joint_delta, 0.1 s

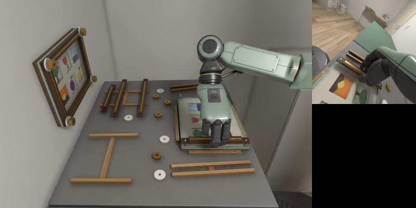R joints -13 7 92 38 -109 -99, 418 194 830, -1 2 -100, -52 85 2, 17, tips 19 38 149, 30 73 150, 8 74 150, -14 52 68. Torso joints 723. Base. Camera 286 685 1306, 47 -66 -58, -83 -55 -4

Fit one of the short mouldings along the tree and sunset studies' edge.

R500499492498507494485t502516495i499491497m500493497r500499501 B500500500
